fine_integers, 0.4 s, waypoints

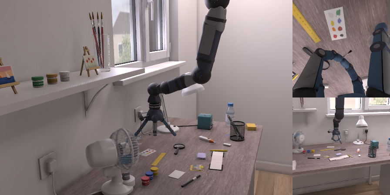R 173 274 73, 1 0 -100, 99 -12 0, 0, tips 0 -7 132, 104 0 138, 0 7 132, -104 0 138. Base. Camera -1339 393 599, 98 -5 -20, -6 -100 -3
17259,27401,7251,23520,20803,86,0,0,-672,13201,10415,39,13787,14,729,13191,-10395,6,13801,0,0,0

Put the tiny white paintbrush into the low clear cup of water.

17225,27348,7237,23517,20801,76,21,0,-383,13005,10392,41,13807,6,274,12879,-10423,5,13784,1006,4022,-1
